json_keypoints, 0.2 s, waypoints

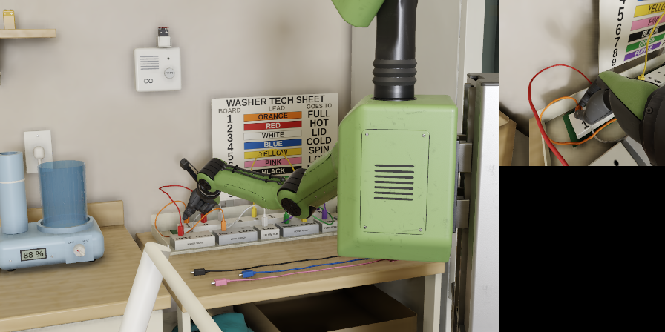R 610 -670 62, 62 -11 -78, -18 -98 -1, 0, tips 15 36 124, 16 57 126, 6 45 63, -10 43 56. Base. Camera 29 1053 542, 22 -96 -19, -97 -23 -1
{"arm": {"points": [535.2, -656.6, 155.2, 611.7, -659.9, 62.3, 608.0, -679.8, 62.1], "thumb": [15.4, 35.8, 124.4], "index": [16.3, 56.9, 125.6], "middle": [6.4, 45.2, 63.4], "ring": [-9.8, 43.2, 56.3]}, "base": [0.0, 0.0, 0.000]}

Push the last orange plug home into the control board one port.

{"arm": {"points": [537.2, -656.7, 146.7, 613.0, -659.1, 53.2, 609.5, -678.7, 52.9], "thumb": [19.2, 69.8, 107.6], "index": [22.8, 23.2, 106.8], "middle": [6.4, 45.6, 63.3], "ring": [-9.8, 43.2, 56.2]}}
